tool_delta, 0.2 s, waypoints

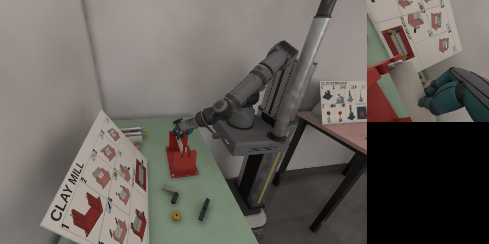R 3 405 602, -32 89 33, -94 -25 -24, 0, tips 13 35 104, 18 43 106, 3 44 104. Base. Camera 536, 2 48 88, 100 -5 0

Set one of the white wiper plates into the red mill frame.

R499500502500500500500t508540470i496466476m502484490 B500500500
